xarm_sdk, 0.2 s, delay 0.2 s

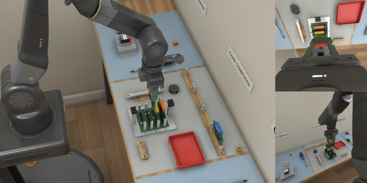R 487 -55 186, 2 0 -100, 1 -100 0, 47. Base. Camera 255 -790 1121, 15 62 -77, 97 -24 0
arm.set_servo_cartesian([486.9, -55.0, 186.2, 179.8, -0.9, 0.4])
arm.set_gripper_position(362)
base.move(0.0, 0.0, 0.0)

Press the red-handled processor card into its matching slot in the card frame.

arm.set_servo_cartesian([454.2, -48.7, 151.8, 180.2, -0.1, 0.4])
arm.set_gripper_position(288)
base.move(0.0, 0.2, 0.0)
